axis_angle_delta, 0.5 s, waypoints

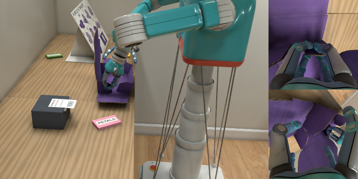R 395 -95 871, 10 75 -65, 11 64 76, 76, tips 0 -41 123, 78 0 119, 0 48 123, -80 0 118. L 427 148 839, 32 4 -95, 62 75 24, 0, tips 0 6 123, 7 0 123, 0 -7 123, -9 0 123. Base. Camera 282 1343 1433, 2 -89 -45, -100 -5 6

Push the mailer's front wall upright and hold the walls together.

right position: 1.7 3.2 -2.3; rotation: 0.03 0.01 1.00 0.6; gripper: 7.6; thumb: 0.0 0.0 0.0; index: 0.7 0.0 -0.3; middle: 0.0 0.0 0.0; ring: -0.7 0.0 -0.3
left position: -0.1 0.4 -0.7; rotation: 0.55 0.78 0.30 1.3; thumb: -0.2 -2.1 -1.5; index: -3.0 0.1 -2.6; middle: -0.4 3.0 -2.5; ring: 3.3 0.1 -2.9
base: 0.0 0.0 0.0
